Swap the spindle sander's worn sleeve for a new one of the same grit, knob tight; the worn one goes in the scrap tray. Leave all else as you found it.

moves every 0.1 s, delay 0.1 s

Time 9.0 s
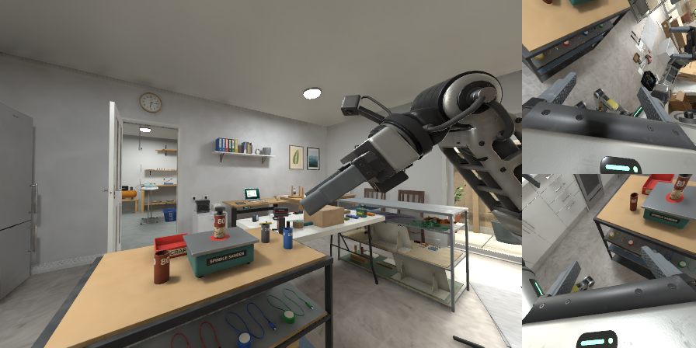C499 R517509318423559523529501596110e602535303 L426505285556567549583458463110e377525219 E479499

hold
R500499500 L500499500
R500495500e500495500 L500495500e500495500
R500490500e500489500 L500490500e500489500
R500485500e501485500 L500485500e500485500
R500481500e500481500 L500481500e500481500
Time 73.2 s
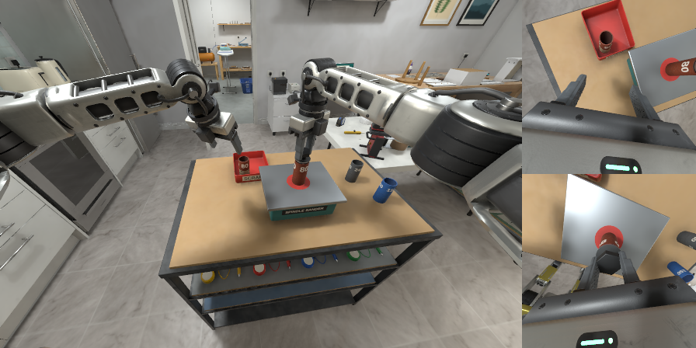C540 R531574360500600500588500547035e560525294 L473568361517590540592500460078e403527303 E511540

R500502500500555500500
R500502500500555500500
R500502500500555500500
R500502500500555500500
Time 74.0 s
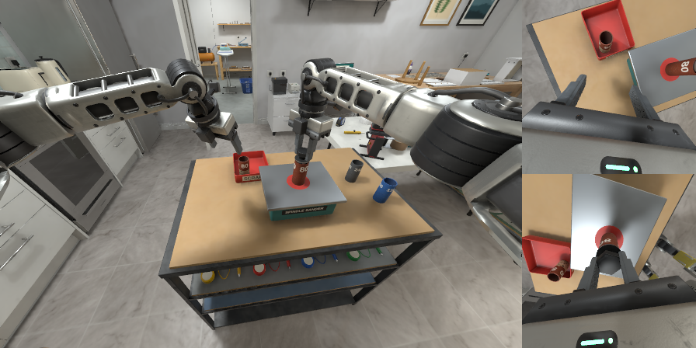C540 R531574360500600500539500408035e560525294 L473568361517590540592500460078e402527303 E511540

R500502500500555500500
R500502500500555500500
R500502500500552500500
R500502500500533500500
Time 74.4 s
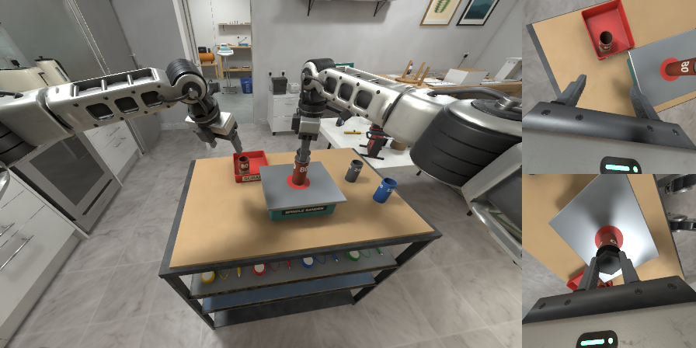C540 R531574360500600500460500408035e559525294 L473568361517590540592500460078e402527303 E511540

hold
hold
hold
R500502500500501500513
hold
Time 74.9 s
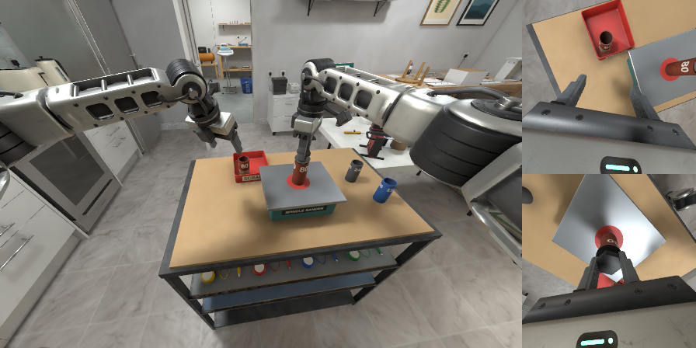C540 R531574360500600500451500413035e559525294 L473568361517590540592500460078e402527303 E511540

hold
hold
R500500500500488500500
R500500500500466500500
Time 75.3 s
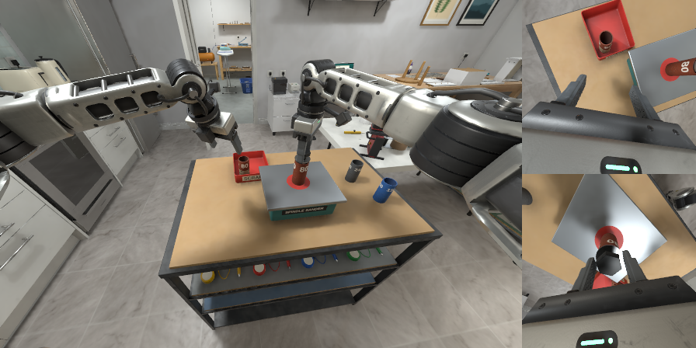C540 R531575360500600500453500412048e560525294 L473568361517590539592500460078e402527303 E511540

R500500500500452500500
R500499500500448500500
R500499500500447500500
R500500500500447500500
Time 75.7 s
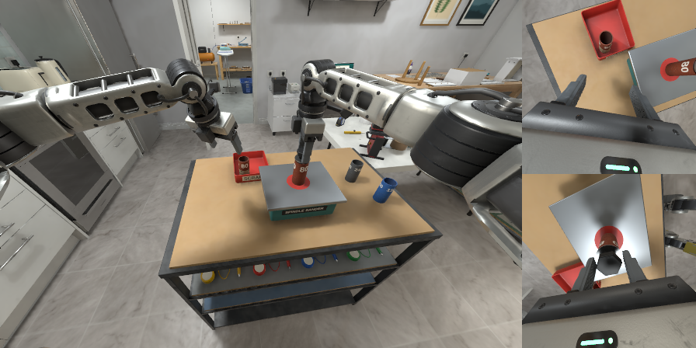C540 R531575360500600500522500402048e560525294 L473568361517590540592500460078e402527303 E511540

R500500500500447500500
R500500500500447500500
R500500501500448500500
R500500501500448500500
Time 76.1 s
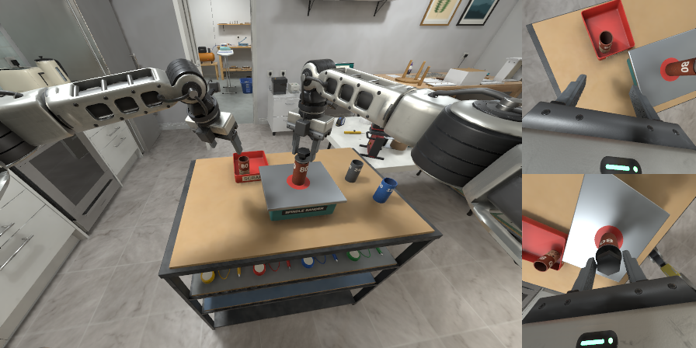C540 R531575360500600500586500448048e560525294 L473568361517590540592500460078e402527303 E511540

R500500500500447500500
R500500500500447500500
R500500500500447500500
R500499500500447500500
